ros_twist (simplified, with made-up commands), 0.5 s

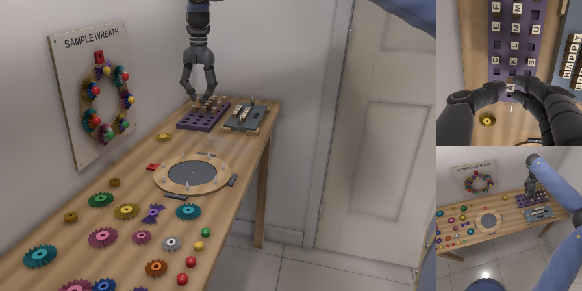R 929 -374 98, 1 2 -100, -95 -30 -2, 9, tips 0 -16 176, 15 15 178, -15 15 178. Base. Camera 218 540 478, 51 -74 -45, -82 -57 0

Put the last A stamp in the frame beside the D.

twist: {linear: {x: -0.137, y: -0.170, z: 0.001}, angular: {x: 0.14, y: -0.05, z: 0.00}}
gripper: {position: 0.000}
thumb: {thumb_x: 0.000, thumb_y: 0.002, thumb_z: -0.001}
index: {index_x: 0.000, index_y: -0.002, index_z: 0.000}
middle: {middle_x: 0.000, middle_y: -0.003, middle_z: -0.001}
cmd_vel: {linear: {x: 0.000, y: 0.000}, angular: {z: 0.002}}
